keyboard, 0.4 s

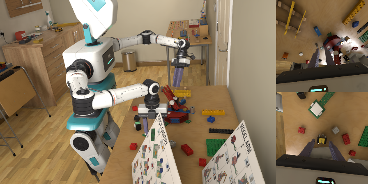R 9 712 1012, 0 100 0, 99 0 -17, 63. L 173 663 1475, -27 88 -40, 53 -21 -82, 24. Base. Camera 1607, -4 42 91, 99 10 0

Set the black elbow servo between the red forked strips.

L> d25 f40 w82 i6 e29 l6 x3
